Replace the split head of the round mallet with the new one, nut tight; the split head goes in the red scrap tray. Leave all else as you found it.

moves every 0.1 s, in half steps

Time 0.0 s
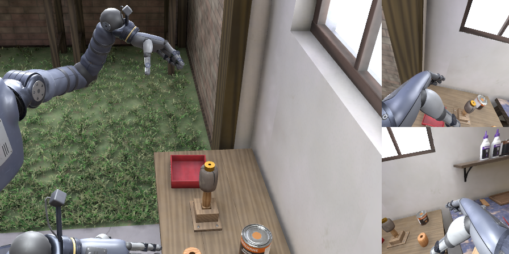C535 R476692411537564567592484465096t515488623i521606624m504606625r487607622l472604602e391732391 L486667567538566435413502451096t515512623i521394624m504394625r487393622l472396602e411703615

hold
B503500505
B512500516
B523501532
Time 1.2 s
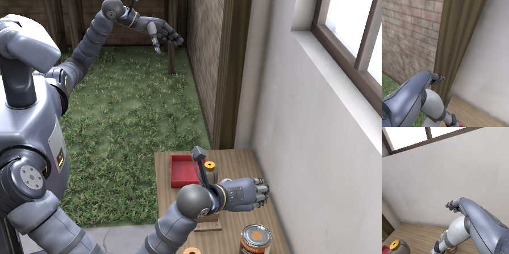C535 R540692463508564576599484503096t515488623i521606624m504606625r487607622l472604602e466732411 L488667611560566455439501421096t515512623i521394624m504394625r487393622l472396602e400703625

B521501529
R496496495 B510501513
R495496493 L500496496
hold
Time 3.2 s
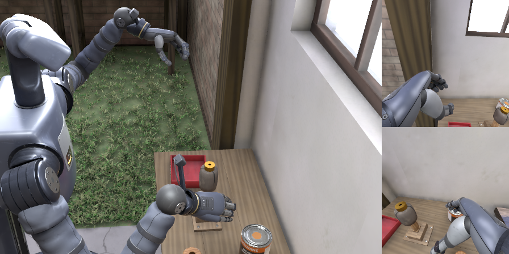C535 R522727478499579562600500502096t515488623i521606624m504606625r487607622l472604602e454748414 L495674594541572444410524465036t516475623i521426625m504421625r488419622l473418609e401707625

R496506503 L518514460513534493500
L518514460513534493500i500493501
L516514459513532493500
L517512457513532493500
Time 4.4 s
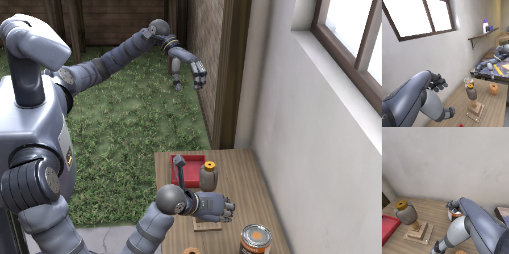C535 R522727478499579562600500502096t515488623i521606624m504606625r487607622l472604602e453748414 L505684566510586449418536545052t514486624i521420625m504420625r488419622l473418609e422703624

L517514457513532493500
L517512457513532493500
L516512456513532493500
L516512456513534493500
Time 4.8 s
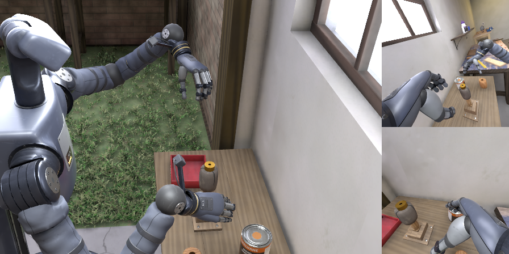C535 R521727478499579562600500502096t515488623i521606624m504606625r487607622l472604602e453748414 L509687557503590456434535567052t514486624i521420625m504420625r488419622l473418609e436705618

L516514456513534493500
L517514457514532494500
L517514457514532494500
L516512455513532493500
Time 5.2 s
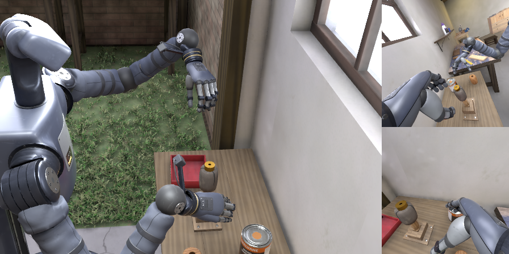C535 R521727478499579562600500502096t515488623i521606624m504606625r487607622l472604602e453748414 L512690548497594466455529584052t514486624i521420625m504420625r488419622l473418609e449705611

L516514455513532493500
L517514457513532491500
L517514457513532491500
L516514456514532494500
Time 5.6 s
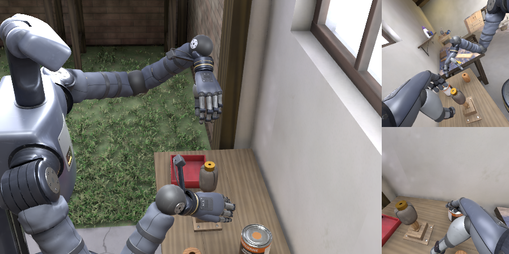C535 R521727478499579562600500502096t515488623i521606624m504606625r487607622l472604602e453748414 L516694538496597477479522595052t514486624i521420625m504420625r488419622l473418609e460703602

L514514455514534494500
L516512456513534493500
L516512456513532493500
L516514456513532493500
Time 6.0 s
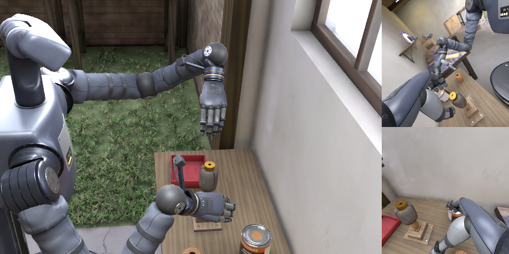C535 R522727478499579562600500502096t515488623i521606624m504606625r487607622l472604602e453748414 L519697529496599488505512599052t514486624i521420625m504420625r488419622l473418609e470699592

L514514455513532493500e533468461
L513514457513530493500e530460468
L513512462513528493500e527466464
R500500500 L511510470509522496500e521476468
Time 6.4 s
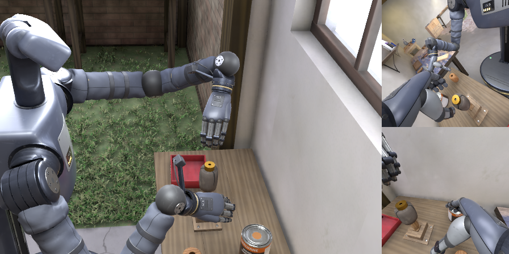C535 R521727478499579562600500502096t515488623i521606624m504606625r487607622l472604602e453748414 L522700521499600498527502596052t514486624i521420625m504420625r488419622l473418609e476692583

L506506479506516496500e513482480
L503502490e507488490
hold
hold
hold
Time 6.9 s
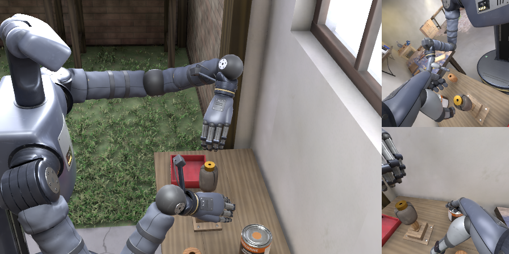C535 R522727478499579562600500502096t515488623i521606624m504606625r487607622l472604602e453748414 L523700519500600500532500595052t514486624i521420625m504420625r488419622l473418609e478689580

L502518496t501495500i500505500m500504501r500505500l500505500
L502538492500502500500
L502554492m500505500r500505500
L502558492t500495500i500502500m500501500
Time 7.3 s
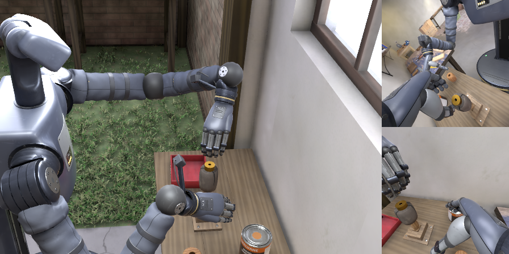C535 R522727478499579562600500502096t515488623i521606624m504606625r487607622l472604602e453748414 L523707517500600500533500594043t515482624i521424625m504423626r488423622l473422609e478693580

L500552496t501486498i500506499m500503499
L501540498t500496500i500503500m500502500
L500532500t500503500i500499500m500501500
L500530500500502500500
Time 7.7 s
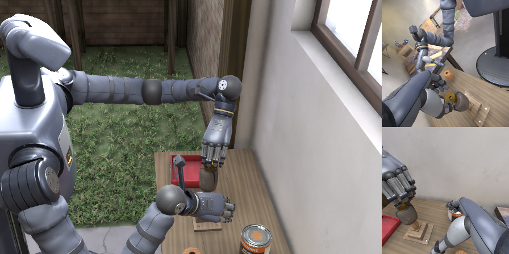C535 R522727478499579562600500502096t515488623i521606624m504606625r487607622l472604602e453748414 L523717517500600500533500594034t516476624i521427625m504426625r488424622l473422609e476699580

L500528500
L500524500
hold
L500504500
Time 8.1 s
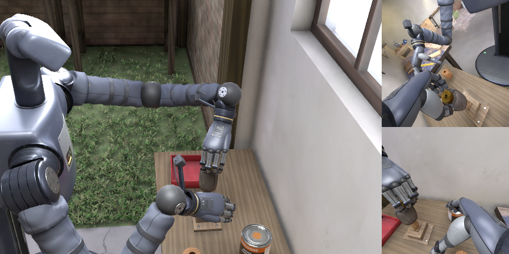C535 R522727478499579562600500502096t515488623i521606624m504606625r487607622l472604602e453748414 L523722517500600500534500594040t515481624i521425625m504425625r488424622l473422609e475701581

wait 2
Lt500496500i500504500m500504500r500504500l500504500
Lt500495500i500505500m500505500r500505500l500505500
L497498501i500505500m500505500r500505500l500505500
Lt500496500i500505500m500505500r500505500l500505500
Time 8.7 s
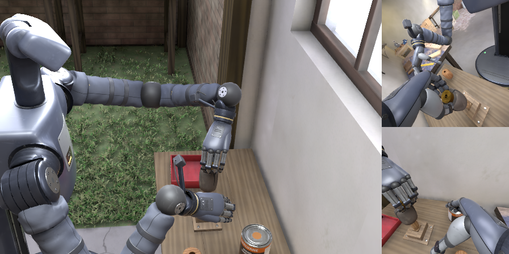C535 R522727478499579562600500502096t515488623i521606624m504606625r487607622l472604602e453748414 L523722517500600500534500594032t515477624i521429625m504430625r488429622l473427609e475701581

Lt500497500i500505500m500505500r500505500l500505500
L500500500t500497500i500505500m500505500r500505500l500505500
Lt500501500i500505500m500501500r500505500l500505500
Lt500496499i500502499m500501499r500505500l500505500
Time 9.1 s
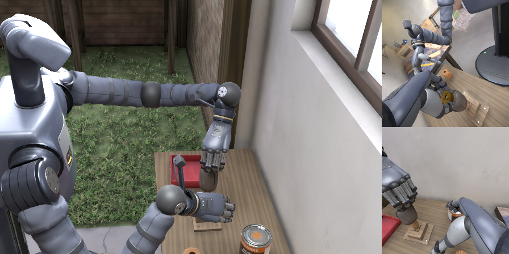C535 R522727478499579562600500502096t515488623i521606624m504606625r487607622l472604602e453748414 L523722517500600500534500594027t515476625i521434626m504433626r488435622l472433609e475701581

Lt501486496i500506498m500503498
Lt502477493i499509497m500506498
L500500500500498500500t501482496i499508498
L500500500500488500500t501485496i499509498r500501500l500501500
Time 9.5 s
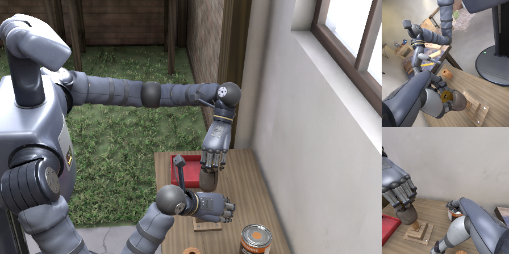C535 R522727478499579562600500502096t515488623i521606624m504606625r487607622l472604602e453748414 L523722517500600500534500594023t516472624i521434625m504433625r488438622l472436609e475701581

L500500500500478500500
L500500500500466500500m501507498
L500500500500460500500e482506531
L500500500500464500500
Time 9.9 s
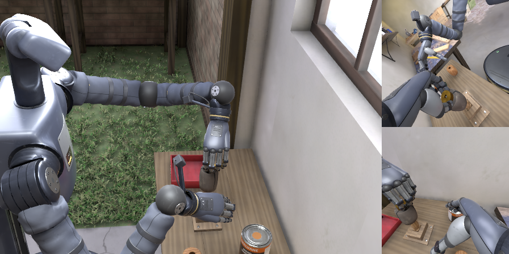C535 R522727478499579562600500502096t515488623i521606624m504606625r487607622l472604602e453748414 L523722517500600500511500599023t516472624i521434625m504433625r488439622l472437609e472703586

L500500500500472500500
L500500500500484500500
L500500500
hold
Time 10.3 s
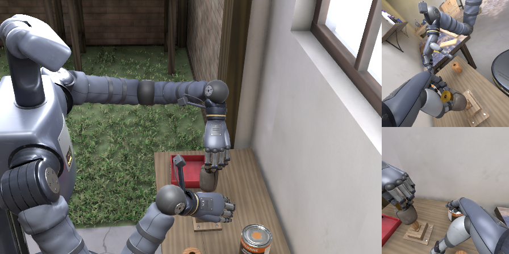C535 R522727478499579562600500502096t515488623i521606624m504606625r487607622l472604602e453748414 L523722517500600500497500600023t516472624i521434625m504433625r488439622l472437609e470704588

hold
L500500500500478500500t500487497i500508498m500506498
L500500500500452500500t499489497i500507498
L498500499502424501500
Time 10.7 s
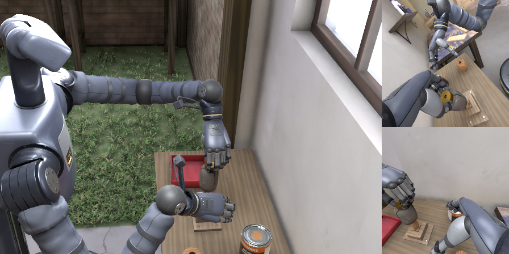C535 R522727478499579562600500502096t515488623i521606624m504606625r487607622l472604602e453748414 L523722517500600500473500596023t515473624i521435625m504433625r488439622l472437609e468705591

L498500499502404501500t500490497i499506498m500505498
L501500498500396500500
L501502498500394500500t501488497m500506498
L501500498500392500500t501486496i500507498
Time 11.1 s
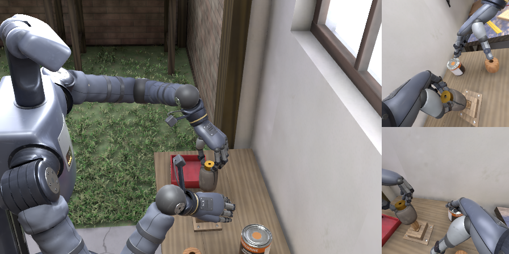C535 R521727478499579562600500502096t515488623i521606624m504606625r487607622l472604602e453748414 L523722516500600501413500550024t515473624i521435625m504433625r488439622l472437609e466705594

L501500498500392500500
L504502497500392500500
L504500497501394503500t501487497e545480433
L501500498501400503500e547446443
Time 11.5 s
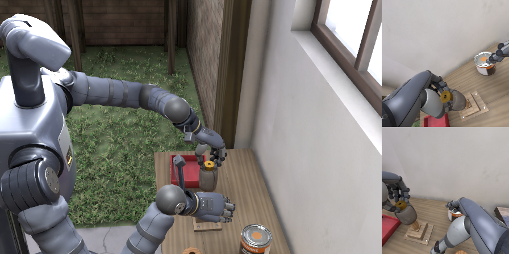C535 R522727478499579562600500502096t515488623i521606624m504606625r487607622l472604602e453748414 L523722516500600499404500473023t515472624i521435625m503433625r488439622l472437609e473704583

L501500498502406501500e546408458
L499502497502408501500e545364456
L500502500501402503500e536354447
Re502502505 L501500503499396502500e524372431
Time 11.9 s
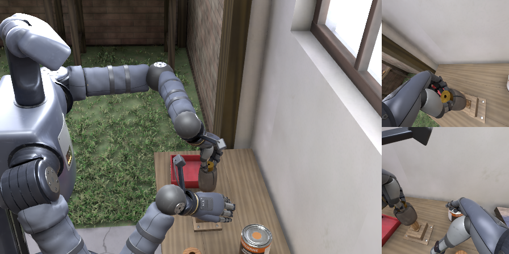C535 R522727478499579562600500502096t515488623i521606624m504606625r487607622l472604602e453748414 L524722516500600500446500416023t515472624i521435625m503433625r488439622l472437609e482679572

L501500503500394500500e514404424
L502500501500406500500e507432429
L500500500499426502500e502456447
L498500499499454502500
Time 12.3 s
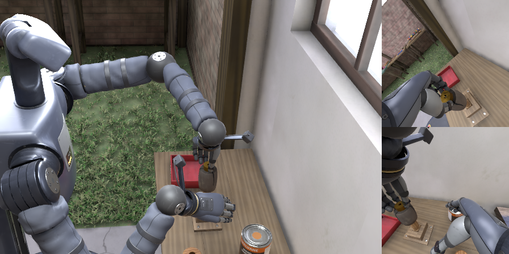C535 R522727478499579562600500502096t515488623i521606624m504606625r487607622l472604602e453748414 L524722516500600500507500400023t515472624i521435625m503433625r488439622l472437609e484662558

L498500499500480500500
hold
hold
Lt500491498i499505499m501505499e498490499
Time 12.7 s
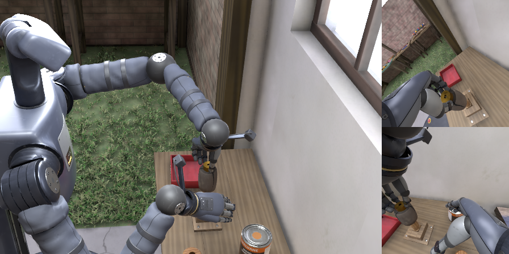C535 R522727478499579562600500502096t515488623i521606624m504606625r487607622l472604602e453748414 L524722516500600500511500401023t515472624i521435625m503433625r488439622l472437609e484663557

L500500500500504500500t500497500i500502500m500502500e497482496
L500500500500508500500t500501500i500499500m500499500r500499500l500499500e496480498
L500500500499514502500t500502500i500498500m500498500r500497500l500497500e496478500
L500502500500530500500t500503500i500497500m500496500r500496500l500496500e491466504
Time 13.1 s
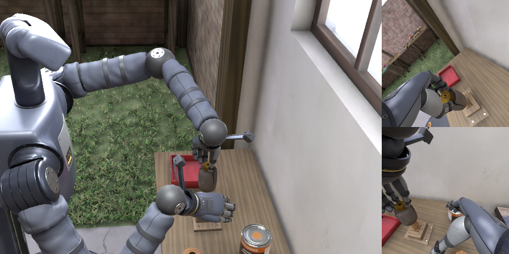C535 R522727478499579562600500502096t515488623i521606624m504606625r487607622l472604602e453748414 L524722516500600500502500400027t515474624i521433625m504431626r488437622l472435609e483658556

L500500500500548500500t500504500i500496500m500496500r500495500l500495500e487462516
L498498499500572500500t500504500i500495500m500496500r500490500l500490500
L498500499498594499500i500495500
L497500501498602499500t500502500
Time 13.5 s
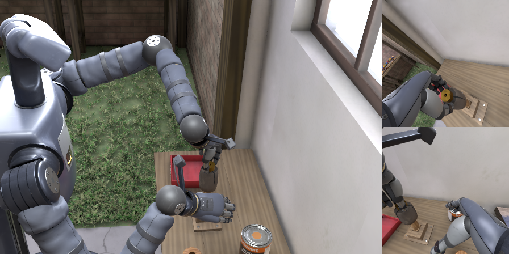C535 R522727478499579562600500502096t515488623i521606624m504606625r487607622l472604602e453748414 L524722516500600500446500416036t515478624i521427625m504427626r488428622l472426609e480652564

L497498501500602500500i500499500
L498498499500604500500
L498500499498604499500e464502589
L499500502498602499500
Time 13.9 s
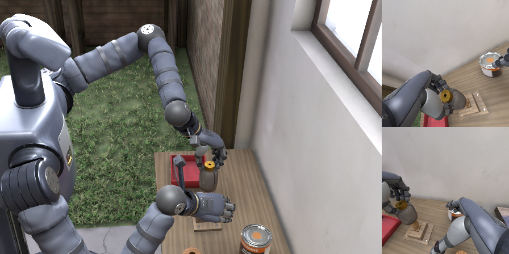C535 R522727478499579562600500502096t515488623i521606624m504606625r487607622l472604602e453748414 L523722516500600500402500479037t515479624i521427625m504427626r488427622l472425609e474651582

L499498502498602499500e457516584
L499500502498596499500
L499500502498588499500
L500500500498582499500e476516537
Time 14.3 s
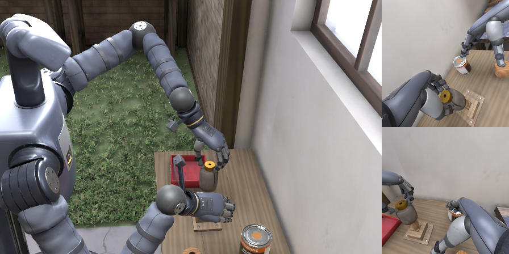C535 R522727478499579562600500502096t515488623i521606624m504606625r487607622l472604602e453748414 L523722516500600501412500547037t515479624i521427625m504427626r488427622l472425609e466655597

L504498502498574499500
L503498504500570500500
L501500503499570502500e503560515
L501500503500574500500e515592505
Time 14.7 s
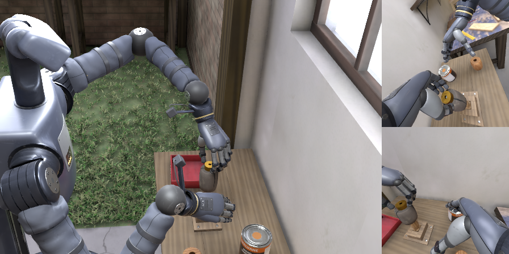C535 R521727478499579562600500502096t515488623i521606624m504606625r487607622l472604602e453748414 L523722516500600500449499586037t515479624i521427625m504427626r488427622l472425609e465662601

L501502503500578500500e523606489
L501502503500588500500
L499502502498596499500
L501498498498584499500
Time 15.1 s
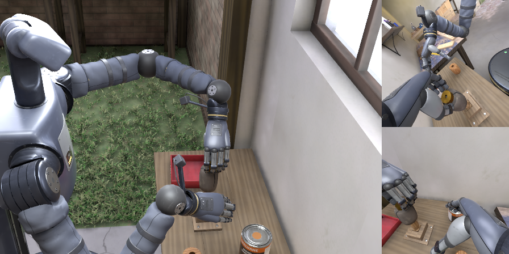C535 R522727478499579562600500502096t515488623i521606624m504606625r487607622l472604602e453748414 L523722517500600500512500599037t515479624i521427625m504427626r488427622l472425609e471679595

L500500500500562500500
L500500500501536498500
hold
hold
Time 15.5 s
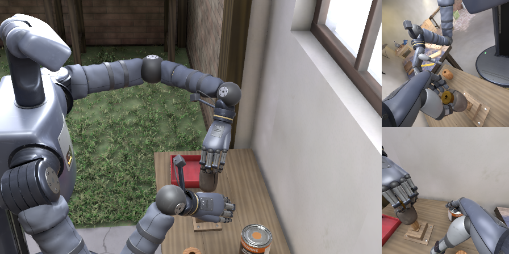C535 R522727478499579562600500502096t515488623i521606624m504606625r487607622l472604602e453748414 L523722517500600500534500594037t515479624i521427625m504427626r488427622l472425609e475681589

hold
Lt500497500i500503500m500504499r500503500l500504500
Lt500496500i500505500m500506499r500505500l500505500
L499500502t500496500r500505500l500505500
Lt500496500i500505500m500505500r500505500l500505500
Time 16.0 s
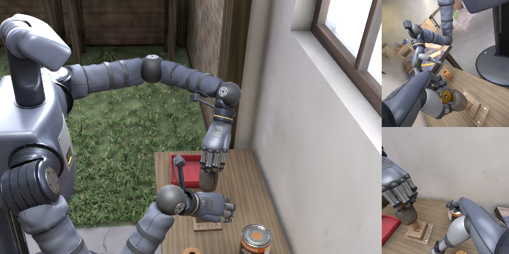C535 R522727478499579562600500502096t515488623i521606624m504606625r487607622l472604602e453748414 L523722517500600500534500594029t515476624i521431625m504432625r488431622l472430609e475681589

L500500500t499500500i500505500m500504500r500505500l500505500
Lt500502500i500505500m500501500r500505500l500505500
Lt500498500i499501500r500505500l500504500
Lt501492498i499501499
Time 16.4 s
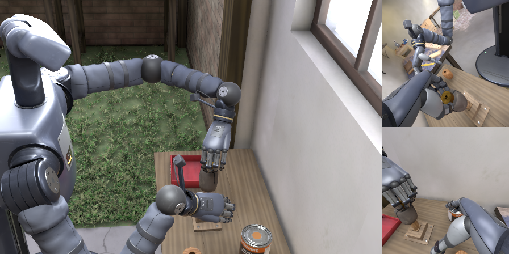C535 R522727478499579562600500502096t515488623i521606624m504606625r487607622l472604602e453748414 L523722517500600500534500594028t515477624i521434626m503433625r488437622l472435609e475681589

Lt501486497i499503498m501502499
Lt501490498i500504499
L500500500500498500500t501492499i500505499m500504499
L500500500500480500500
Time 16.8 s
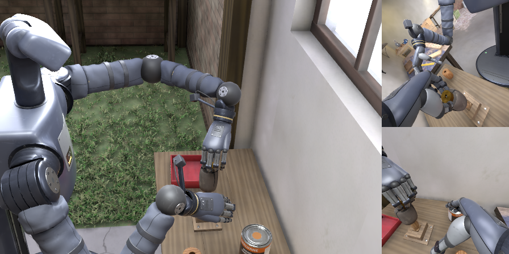C535 R522727478499579562600500502096t515488623i521606624m504606625r487607622l472604602e453748414 L523722517500600500531500595026t515474624i521433625m504433625r488439622l472436609e475681589

L500500500500458500500
L497500501500430500500
L498500499500410500500e462472557
L499500497500410500500t501490498i500506499e466454545
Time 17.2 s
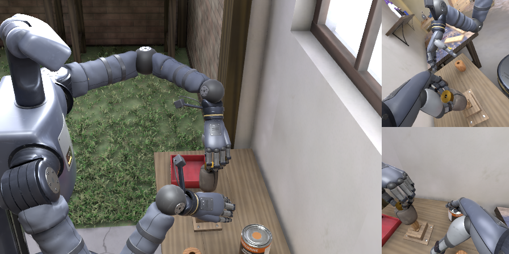C535 R522727478499579562600500502096t515488623i521606624m504606625r487607622l472604602e453748414 L523722517500600501477499597025t515474624i521433625m503434625r488439622l472436609e469678598

Re502500501 L499500497500416500500t501489497i500507498
L499500497499420502500m501504499e483454516
L500500500499422502500t501487497i499508498m501505499r500501500l500502500e494468504
L500500500500422500500e502488496
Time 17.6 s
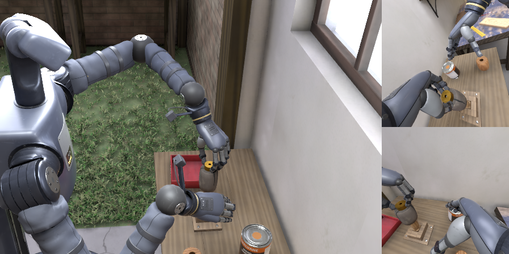C535 R522727478499579562600500502096t515488623i521606624m504606625r487607622l472604602e453748414 L523722516500600501426499568025t515473624i521433625m504434625r488439622l472437609e465669603

L501500498500416500500
L501500498500410500500
L503502499500404500500
L503502499501398503500
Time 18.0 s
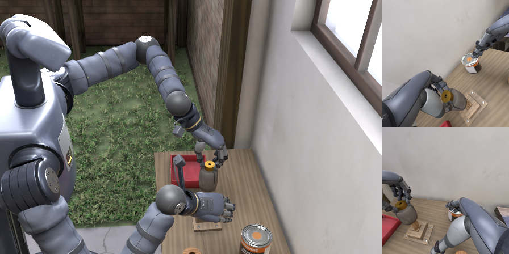C535 R522727478499579562600500502096t515488623i521606624m504606625r487607622l472604602e453748414 L523722516500600500400500506025t515473624i521433625m504434625r488439622l472438609e470667596

L501502498501394503500e550490420
L501502498502392501500
L500502500502392501500e542486405
L500502500501394503500e531464404
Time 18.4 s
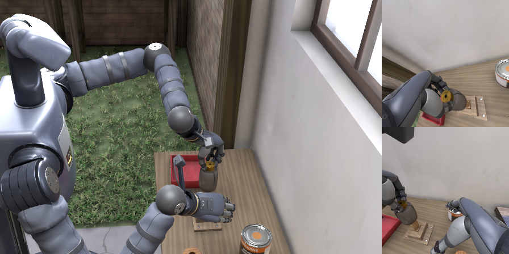C535 R522727478499579562600500502096t515488623i521606624m504606625r487607622l472604602e453748414 L524722516501600499426500433025t515473624i521433625m504434625r488439622l472438609e479665578

L500502500503394504500e520448403
L500502500503392504500e511440400
L500502500501400503500e504454412
L500502500499420502500e502478438
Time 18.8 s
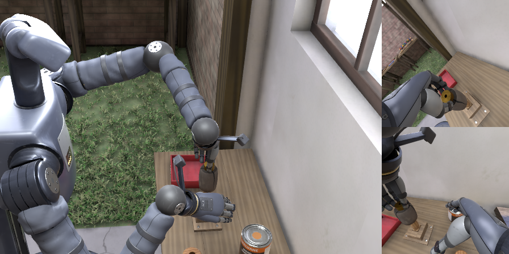C535 R521727478499579562600500502096t515488623i521606624m504606625r487607622l472604602e453748414 L524721516500600500493500400025t515473624i521433625m504434626r488439622l472438609e482654558

L500502500500446500500e501494462
L500502500500474500500
L498502499499492502500
hold
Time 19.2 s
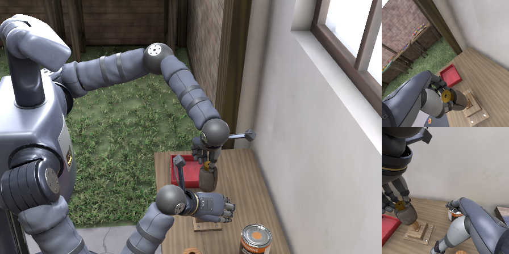C535 R522727478499579562600500502096t515488623i521606624m504606625r487607622l472604602e453748414 L524721517500600500511500401025t515473624i521433625m504434626r488439622l472438609e482653553

hold
L500502500500502500500t501492498i500505499m500504499
L500502500500504500500t500498500i500501500m500501500
L500502500500508500500t500501500i500499500m500499500r500499500l500499500
L500502500500514500500t500502500i500498500m500497500r500497500l500497500
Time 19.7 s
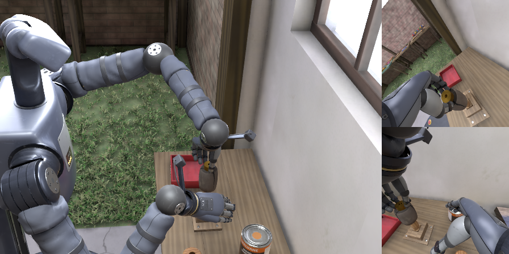C535 R522727478499579562600500502096t515488623i521606624m504606625r487607622l472604602e453748414 L524722517500600500509500400026t515474624i521432626m504433626r488439622l472438609e482653553

L500500500498530499500t500503500i500496500m500496500r500496500l500496500
L498500499498548499500t500505500i500495500m500494500r500493500l500493500
L498498499500574500500r500489500l500489500e486472536
L499498497500594500500i500498500r500491500
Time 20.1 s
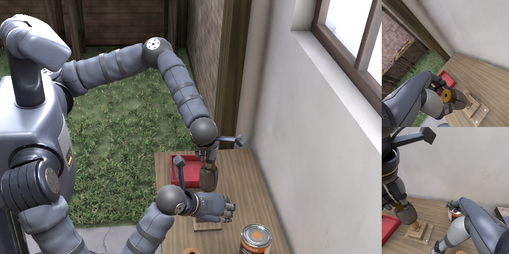C535 R522727478499579562600500502096t515488623i521606624m504606625r487607622l472604602e453748414 L524722516500600500472500404036t515479624i521427626m504428626r488432622l472431609e480649559

L498498499498602499500t500501500e475470566
L498500499498602499500l501498500
L499500502500602500500
L497500501500604500500e465502590
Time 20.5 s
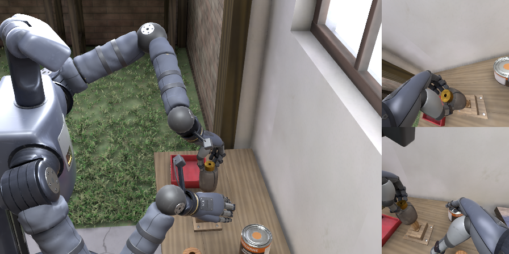C535 R522727478499579562600500502096t515488623i521606624m504606625r487607622l472604602e453748414 L524722516500600500413500451038t515480624i521427626m504427626r488426622l472425609e475646575

L498498499498604499500
L499498502498602499500e460518587
L499498502498592499500
L499500502498584499500e469506547
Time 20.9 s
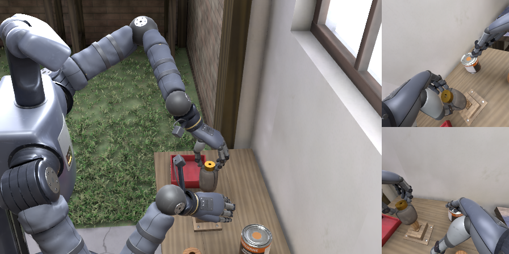C535 R522727478499579562600500502096t515488623i521606624m504606625r487607622l472604602e453748414 L523722516500600501403500524038t515480624i521427626m504427626r488426622l473425609e467649592

L501500503497576501500
L504498502498570499500
L502500501498566499500
L502500501500566500500e505572525
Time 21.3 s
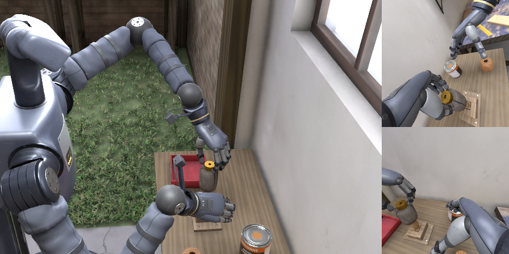C535 R522727478499579562600500502096t515488623i521606624m504606625r487607622l472604602e453748414 L523722516500600500429500571038t515480624i521427626m504427626r488426622l473425609e464653599

L501500503500570500500e511602522
L500502504500576500500e517612506
L500502504501584498500e528602481
L499502502501596498500
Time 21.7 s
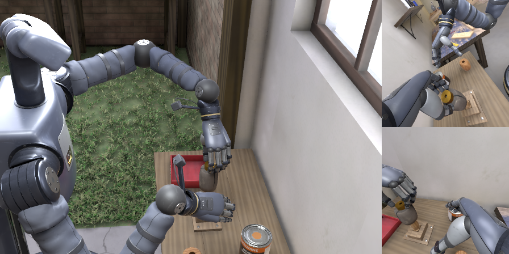C535 R522727479499579562600500502096t515488623i521606624m504606625r487607622l472604602e453748414 L523722517500600501479499598038t515480624i521427626m504427626r488426622l473425609e468675599

L500500500498590499500
L501498498498572499500
L500498500500546500500
L500498500500520500500
